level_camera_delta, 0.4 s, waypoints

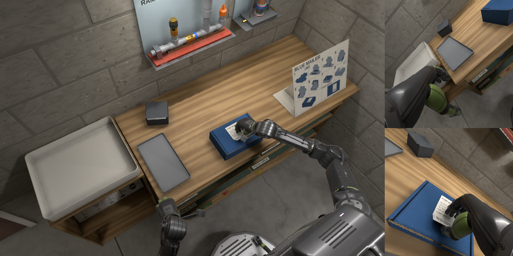R 248 1116 632, -5 100 1, -48 -3 88, 30, tips 15 22 124, 21 66 126, 4 66 125, -12 67 121, -27 67 109. L -76 1076 234, 2 100 -5, 40 -6 -92, 83, tips 15 2 125, 21 -96 125, 4 -95 125, -12 -96 121, -28 -97 106. Base. Camera 1990, 0 86 51, 100 0 0

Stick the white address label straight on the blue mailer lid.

R499506494482498493524t501486499i500511500m500511500r500510500l500512500 L500500500500500500499t500500500i500501500m500500500r500501500l500500500 B500500500
